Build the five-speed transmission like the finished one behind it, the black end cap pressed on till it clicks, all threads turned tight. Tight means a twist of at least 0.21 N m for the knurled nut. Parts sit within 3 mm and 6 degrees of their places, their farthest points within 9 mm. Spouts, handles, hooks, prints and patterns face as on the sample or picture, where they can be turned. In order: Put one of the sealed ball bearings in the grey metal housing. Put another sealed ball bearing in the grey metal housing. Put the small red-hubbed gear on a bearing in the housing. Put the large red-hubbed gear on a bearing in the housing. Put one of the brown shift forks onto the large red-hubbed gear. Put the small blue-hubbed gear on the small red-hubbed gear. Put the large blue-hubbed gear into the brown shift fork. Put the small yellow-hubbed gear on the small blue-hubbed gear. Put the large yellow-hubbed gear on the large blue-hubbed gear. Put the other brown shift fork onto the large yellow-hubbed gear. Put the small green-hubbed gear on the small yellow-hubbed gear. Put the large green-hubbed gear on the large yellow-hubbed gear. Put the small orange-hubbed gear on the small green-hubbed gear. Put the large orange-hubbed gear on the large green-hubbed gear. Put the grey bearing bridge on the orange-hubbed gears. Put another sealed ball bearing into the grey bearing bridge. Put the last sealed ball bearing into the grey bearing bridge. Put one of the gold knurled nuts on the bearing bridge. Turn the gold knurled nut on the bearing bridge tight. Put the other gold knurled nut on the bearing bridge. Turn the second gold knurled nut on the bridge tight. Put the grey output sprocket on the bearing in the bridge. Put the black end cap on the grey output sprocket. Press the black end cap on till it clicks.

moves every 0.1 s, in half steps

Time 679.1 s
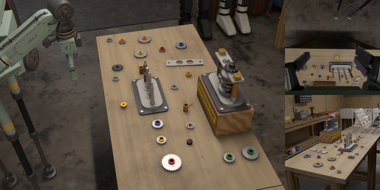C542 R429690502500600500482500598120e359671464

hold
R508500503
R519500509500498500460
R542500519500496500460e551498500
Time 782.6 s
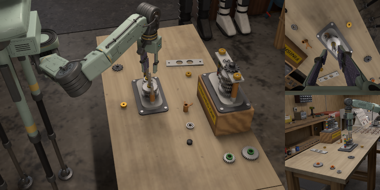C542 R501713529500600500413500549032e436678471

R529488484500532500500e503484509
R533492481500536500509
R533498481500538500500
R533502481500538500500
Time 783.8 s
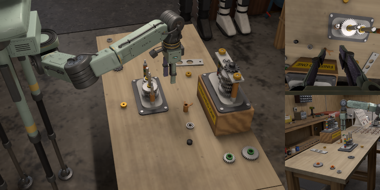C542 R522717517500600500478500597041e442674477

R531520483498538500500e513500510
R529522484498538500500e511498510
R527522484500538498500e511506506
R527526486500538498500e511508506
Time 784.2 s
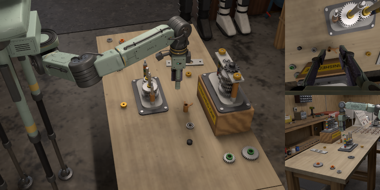C542 R528721514500600500505500600041e446675479

R527528486500538500500e511510506
R522528487500536500500e513508506
R522530489500538500500e511510506
R520532489500538500500e510512504
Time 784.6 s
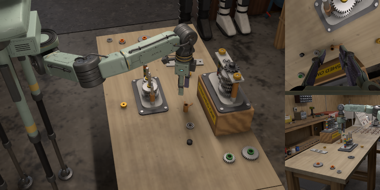C542 R533728512499600500532500595041e448677481

R520534489500538498500e510510504
R516536490500538498500e508512501
R513536494498538500500
R511536496500536500500
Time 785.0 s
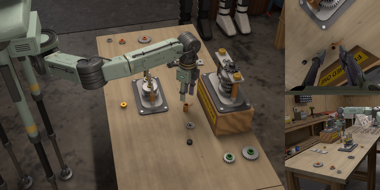C542 R536735510500600500557500582041e450680481

R507534497500532500500
R503528496500526500500
R502518498500518498500
R500510500500510498500
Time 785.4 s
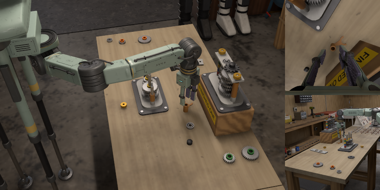C542 R537740509500600500571500571041e451683481

R500504500500504500500
R500500500
hold
hold
R500508502
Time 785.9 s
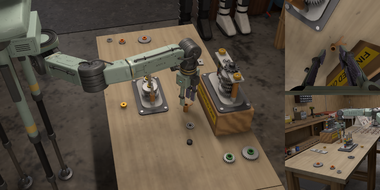C542 R537741509500600500571500570041e451683481

R499520504
R499536504e501510496
R500544502e501512496
R500540500
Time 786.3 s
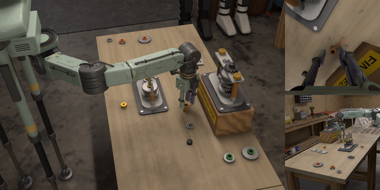C542 R537747510500600500571500570041e451685480

R500526500
R500510500
hold
hold
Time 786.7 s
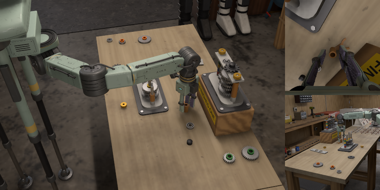C542 R537750510500600500571500570041e451687480

R500500500500500500469
hold
hold
hold
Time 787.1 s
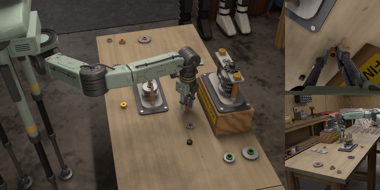C542 R537750510500600500571500570021e451687480

hold
hold
hold
hold
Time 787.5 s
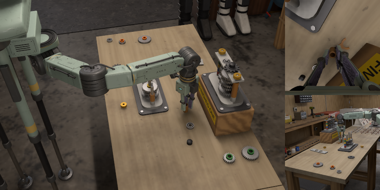C542 R537750510500600500571500570019e451687480

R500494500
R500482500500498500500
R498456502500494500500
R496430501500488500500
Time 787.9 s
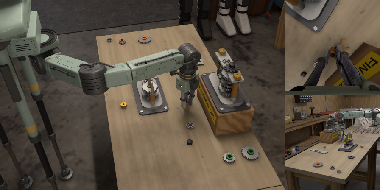C542 R536744510500600500569500572019e451685480

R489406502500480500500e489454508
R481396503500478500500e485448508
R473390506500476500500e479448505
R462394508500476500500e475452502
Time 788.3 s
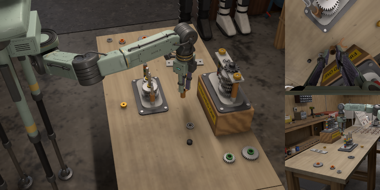C542 R532722511501600500556499583020e448675481

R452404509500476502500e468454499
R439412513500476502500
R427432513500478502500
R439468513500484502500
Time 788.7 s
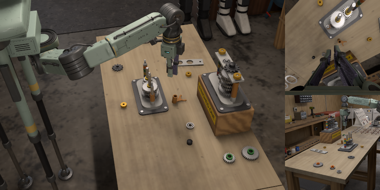C542 R519706513501600500542500591009e439667479

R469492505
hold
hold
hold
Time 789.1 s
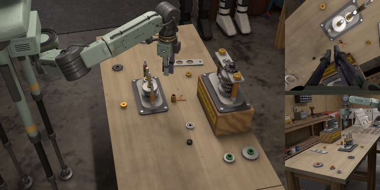C542 R517706514500600500540500592009e437666478

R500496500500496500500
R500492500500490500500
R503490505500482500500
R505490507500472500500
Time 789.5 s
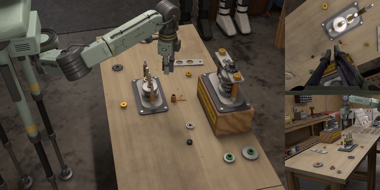C542 R517704514500600500531500595009e437666478

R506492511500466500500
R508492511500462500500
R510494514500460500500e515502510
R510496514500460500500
